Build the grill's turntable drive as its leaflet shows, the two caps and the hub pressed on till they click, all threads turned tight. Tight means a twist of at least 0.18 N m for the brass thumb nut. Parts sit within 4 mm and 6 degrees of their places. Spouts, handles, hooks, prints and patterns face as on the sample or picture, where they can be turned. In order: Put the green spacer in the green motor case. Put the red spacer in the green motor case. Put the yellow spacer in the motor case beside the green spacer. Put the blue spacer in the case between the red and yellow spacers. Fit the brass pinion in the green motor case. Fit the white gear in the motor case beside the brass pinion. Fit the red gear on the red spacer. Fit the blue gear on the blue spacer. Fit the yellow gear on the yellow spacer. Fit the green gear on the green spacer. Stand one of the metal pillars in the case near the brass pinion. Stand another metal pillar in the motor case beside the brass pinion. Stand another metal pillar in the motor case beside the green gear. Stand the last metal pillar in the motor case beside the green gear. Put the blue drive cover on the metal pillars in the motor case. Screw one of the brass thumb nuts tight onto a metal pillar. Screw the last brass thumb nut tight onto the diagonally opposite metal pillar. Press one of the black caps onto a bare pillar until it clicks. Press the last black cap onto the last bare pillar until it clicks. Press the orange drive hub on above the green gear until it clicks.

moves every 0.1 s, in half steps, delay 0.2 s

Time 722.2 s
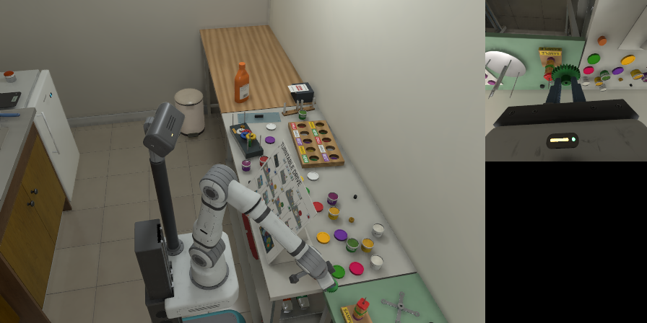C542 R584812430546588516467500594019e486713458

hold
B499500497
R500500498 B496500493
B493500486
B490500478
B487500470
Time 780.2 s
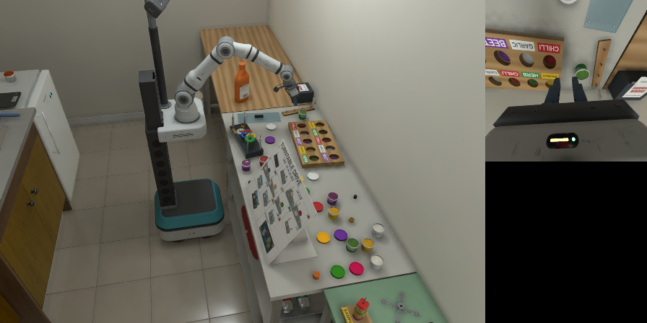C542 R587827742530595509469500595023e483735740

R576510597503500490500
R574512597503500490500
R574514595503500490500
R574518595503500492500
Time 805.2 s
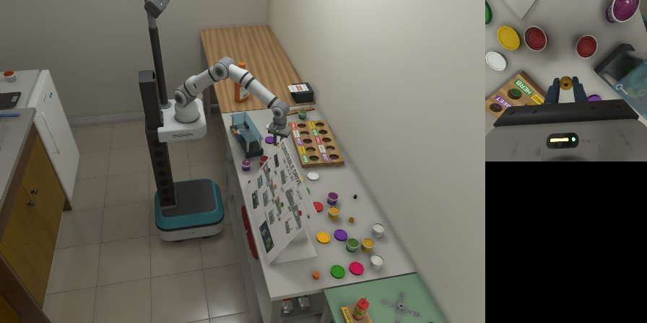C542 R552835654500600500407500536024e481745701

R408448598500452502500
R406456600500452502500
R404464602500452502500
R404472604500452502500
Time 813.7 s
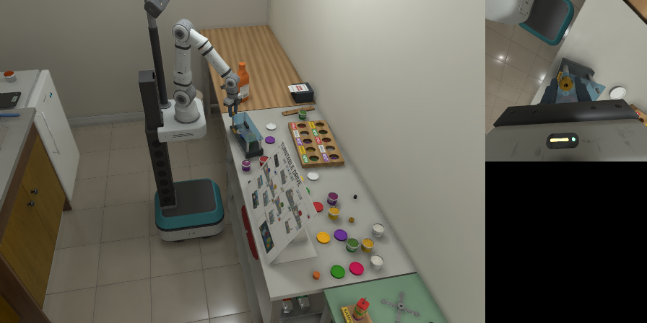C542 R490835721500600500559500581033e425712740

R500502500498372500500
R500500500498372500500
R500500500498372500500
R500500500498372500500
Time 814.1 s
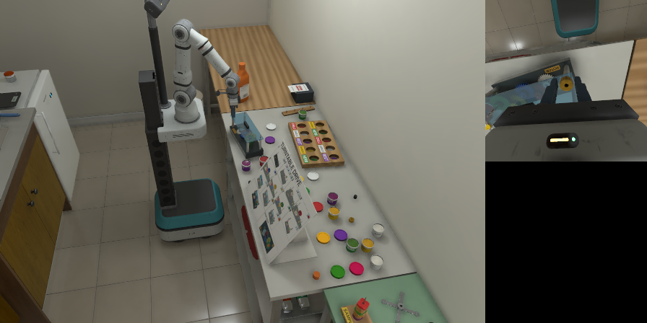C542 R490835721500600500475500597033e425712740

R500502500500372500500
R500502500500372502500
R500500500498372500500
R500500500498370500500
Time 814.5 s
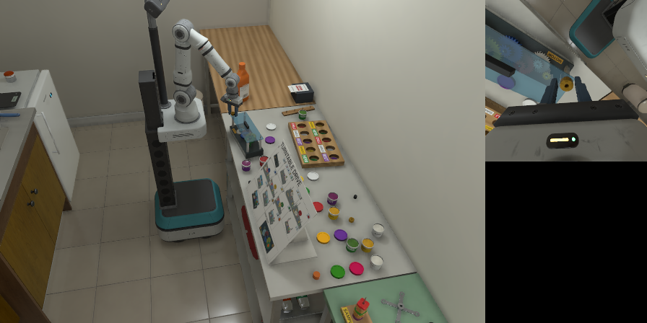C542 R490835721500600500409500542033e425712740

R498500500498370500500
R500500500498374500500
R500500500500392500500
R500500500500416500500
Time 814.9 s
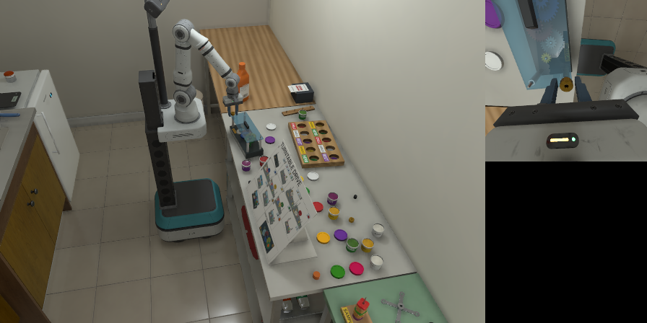C542 R490835721500600500410500456033e425712740

R500500498500450500500
hold
R500500500
hold
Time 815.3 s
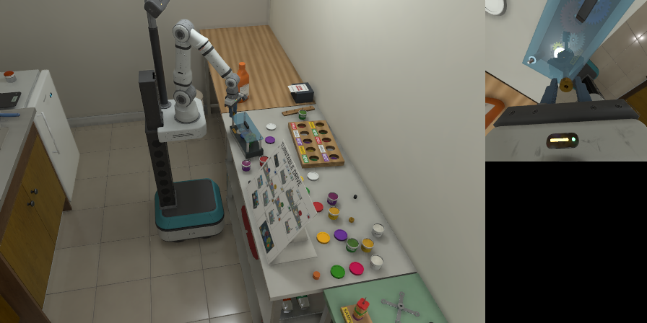C542 R490835721500600500450500413033e425712740

hold
R500500500500530500487
R500500500500562500500
R500500500502596500500
R500500500502614500500
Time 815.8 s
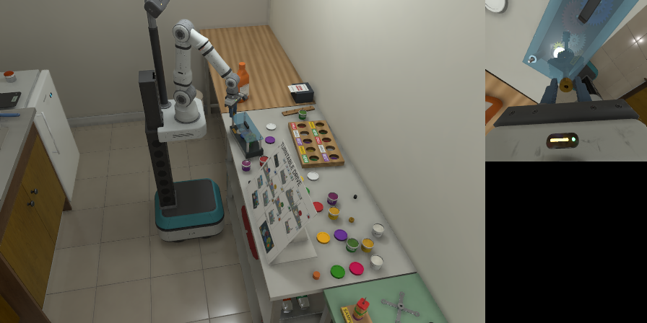C542 R490835721500600500447500415033e425712740

R500500500502626500500
R500500500502628500500
R500500502502628500500
R502500502502628500500
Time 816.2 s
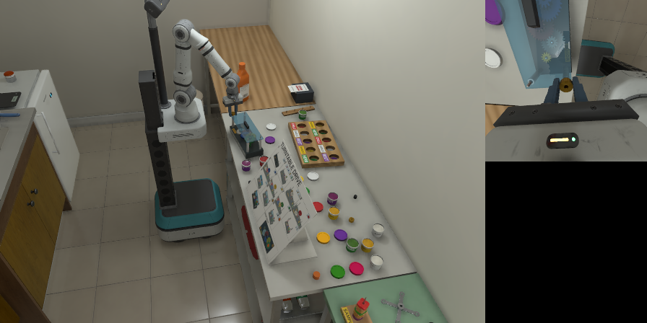C542 R490835721500600500404500473024e425712740

R502500502502628498500
R502500502502628498500
R502500500502628498500
R504500500502630498500
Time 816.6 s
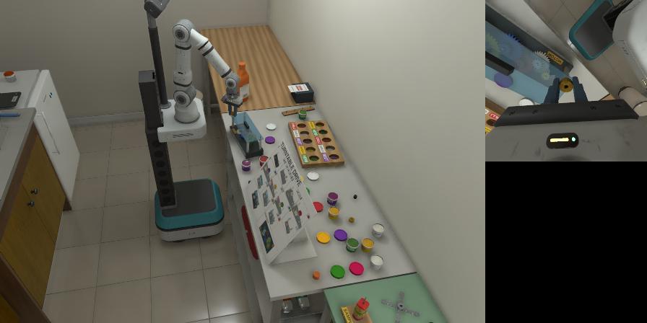C542 R490835721499600500418500557024e425712740

R504500500502630498500
R504500500502628498500
R504500500502628498500
R504500500502628498500
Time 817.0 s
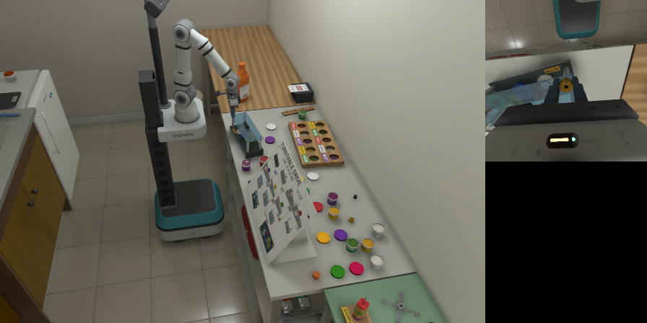C542 R490835721499600500493500600024e426712740

R504500498502628498500
R504500498500628496500
R504500498500630496500
R504500498500630498500
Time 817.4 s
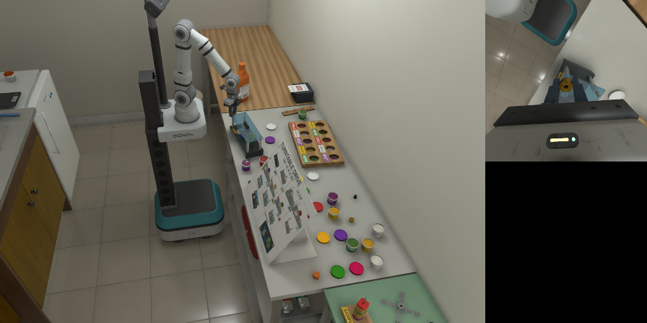C542 R490835721499600500572501569024e426712740

R502500498502628498500
R502500498500628498500
R502500496500628498500
R502500496500628498500
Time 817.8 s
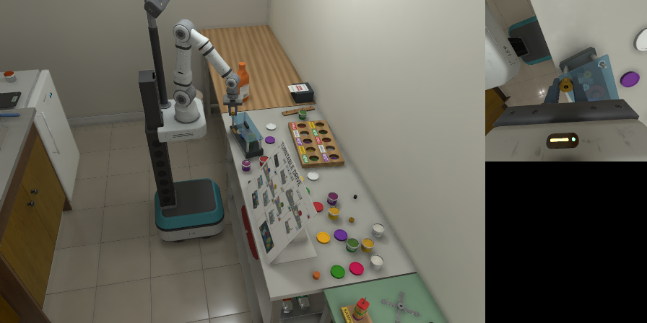C542 R490835721499600500599501488024e426712740

R502500498500628498500
R500500498500626498500
R500500498500610498500
R500500498500586498500
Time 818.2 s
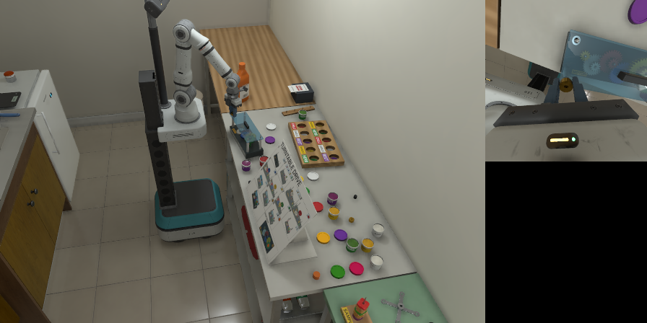C542 R490835721499600500554501416024e426712740

R500500498500550498500
hold
hold
hold
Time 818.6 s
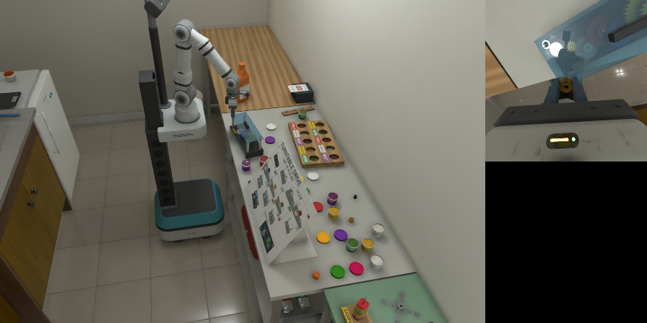C542 R490835721499600500496500400024e426712740

R500500498498470498510
R500500498498438498509
R500500500498404498500
R500500500500384500500
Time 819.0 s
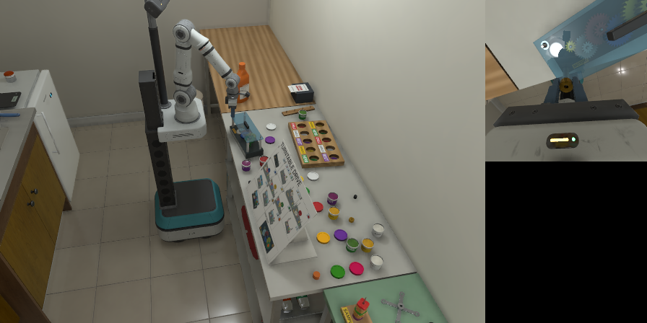C542 R490835721499600500500500400026e426712740

R500500500500374500500
R500500500500372500500
R500500500498372500500
R500500500498372500500
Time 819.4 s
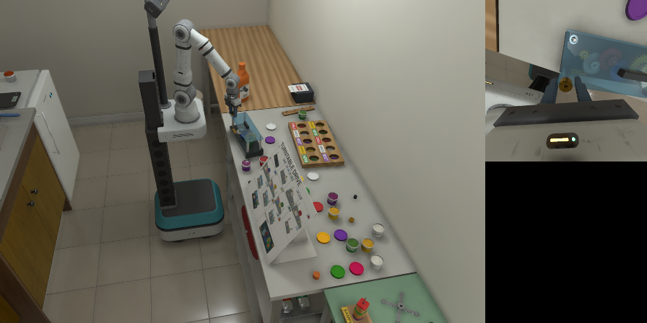C542 R490835721500600500568500426033e426712740

R500500500498372500500
R500500500500372500500
R500498500500372500500
R500498500500372500500
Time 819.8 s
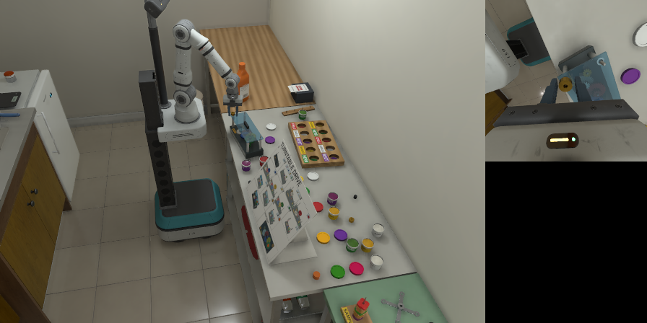C542 R490835721500600500600500505033e426712740

R500500500498372500500
R500500500498372500500
R500500500498370500500
R500500500498372500500
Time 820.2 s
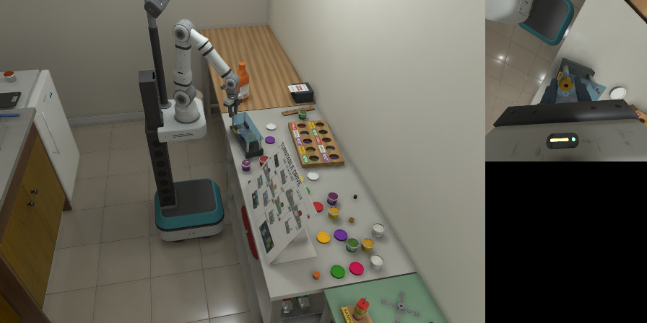C542 R490835721500600500559500581033e425712740

R500500500498372500500
R500498500498372500500
R500498500498372500500
R500500500498372500500
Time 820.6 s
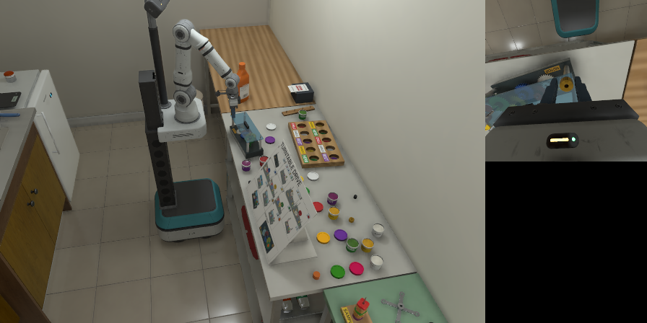C542 R490835721500600500475500597033e425712740

R500500500500372500500
R500500500500372502500
R500500500498372500500
R500500500498372500500
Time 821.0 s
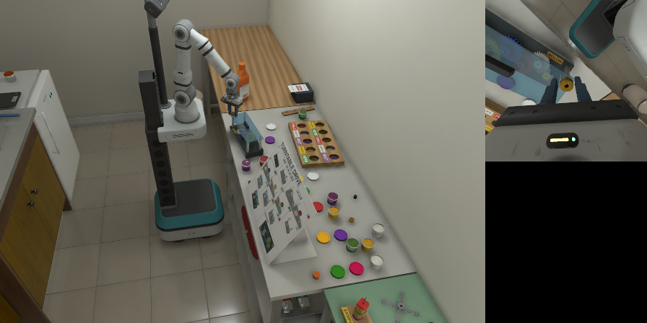C542 R490835721500600500409500542033e425712740

R500498500498372500500
R500498500498374500500
R500500500500390500500
R498500500500414500500
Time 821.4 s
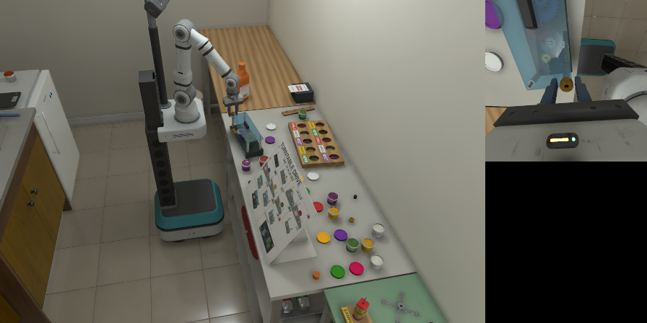C542 R490835721500600500410500457033e426712740

R500500498500450500500
hold
R500500500
hold
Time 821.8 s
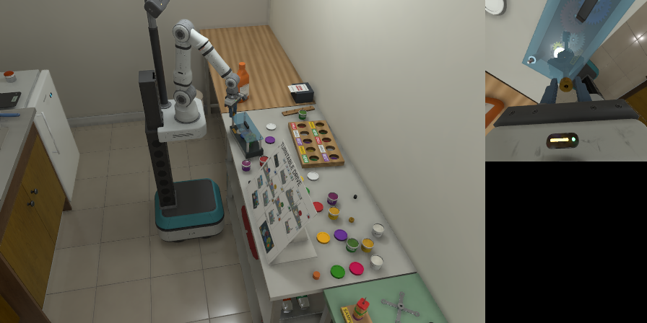C542 R490835721500600500451500413033e425712740

hold
R500500500500528500487
R500500500500558500500
R500500500500588500500
R500500500502606500500
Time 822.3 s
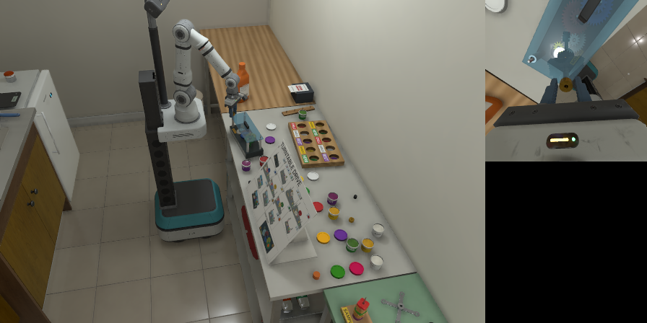C542 R490835721500600500447500415033e425712740

R500500500502616500500
R500500500502620500500
R500500500502620500500
R502500502502620500500
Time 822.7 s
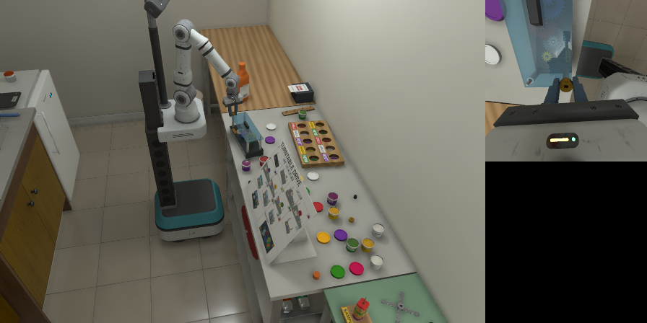C542 R490835721500600500405500468024e425712740

R502500502502620498500
R502500502502620498500
R502500500502618498500
R502500500502618498500
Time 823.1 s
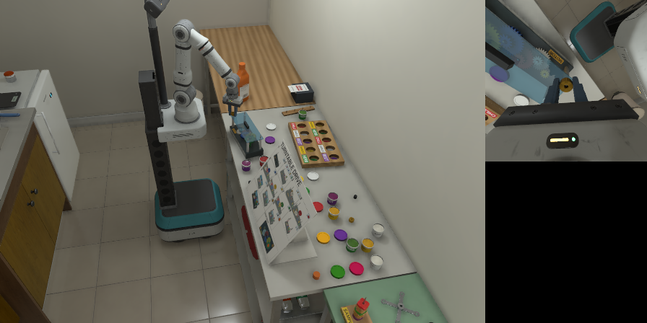C542 R490835721499600500412500548024e426712740

R504500500502620498500
R504500500502620498500
R504500500502620498500
R504500500502618498500
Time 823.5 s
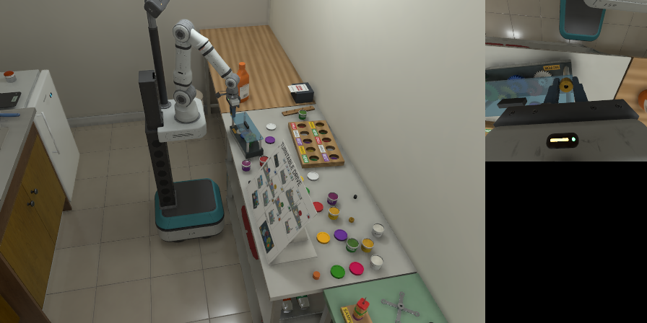C542 R490835721499600500475500597024e426712740

R504500500502620498500
R504500498500620498500
R504500498500620498500
R504500498500618498500
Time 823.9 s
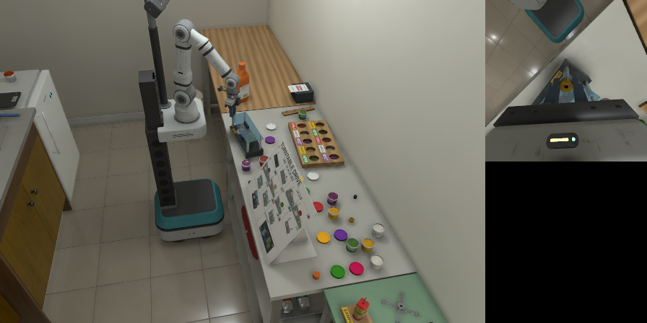C542 R490835721499600500553501585024e426712740

R504500498500618498500
R502500498500614498500
R502500498500590498500
R502500496500562498500
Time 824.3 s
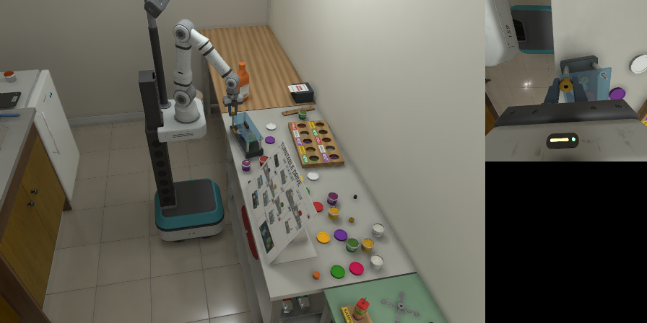C542 R490835721499600500598501519024e426712740

R502500496500544498500
R502500496500540498500
R502500496500540498500
R502500498500544498500
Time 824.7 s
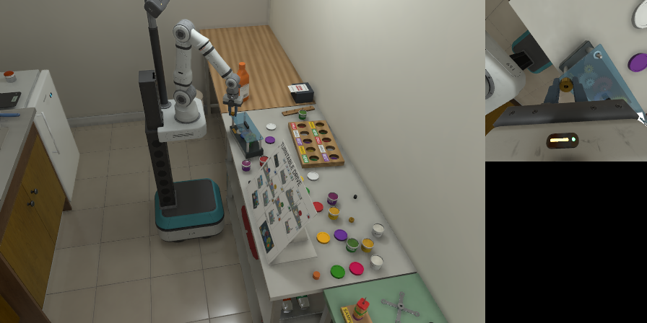C542 R490835721499600500595501469024e426712739

R502500498500568498500
R502500498500598498500
R500500498500616498500
R500500498500616498500
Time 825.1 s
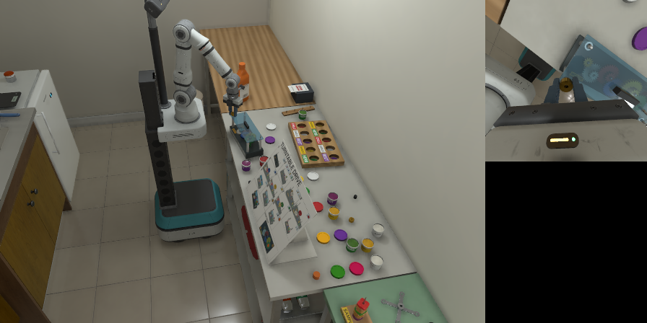C542 R490835721499600501579501439024e426712739

R500500498500600498500
R500500498500578498500
R500500498500546498500
hold
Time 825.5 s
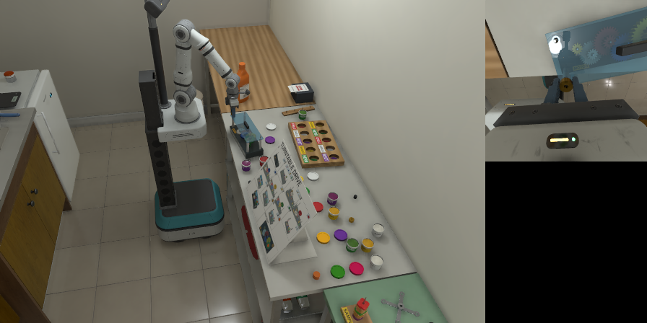C542 R490835721499600501515501401024e426712740

R500500498498504498500
hold
hold
hold
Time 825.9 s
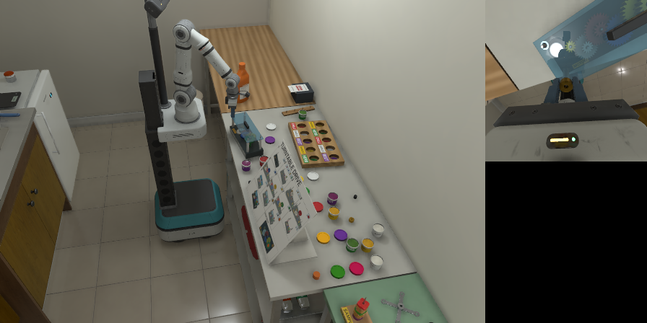C542 R490835721500600500495500400024e426712740

R500500498498470500510
R500500498498436500509
R500500498498404498500
R500500498498384498500
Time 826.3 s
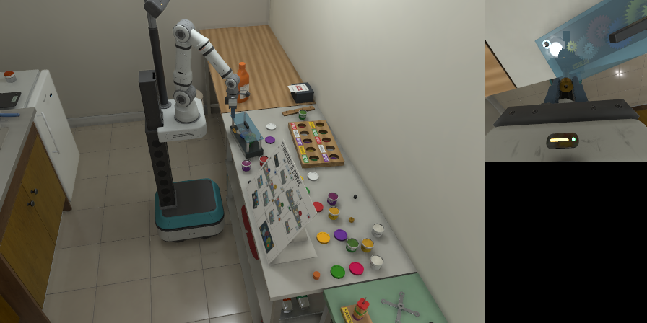C542 R490835721499600500506500400024e426712740

R500498500498374500500
R500498502498372500500
R500500500498372500500
R500500500500372500500
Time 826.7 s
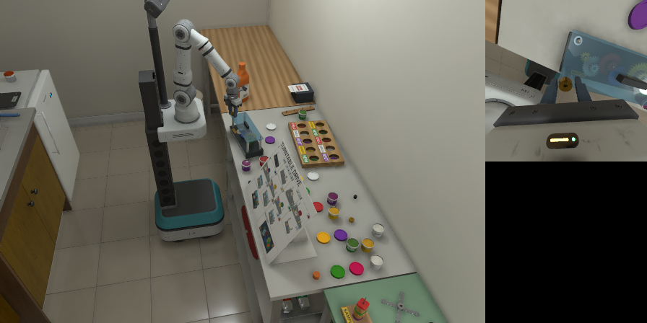C542 R490835721500600500575500434033e426712740

R500500500500372500500
R500500500498372500500
R500500500498372500500
R498498500498372500500
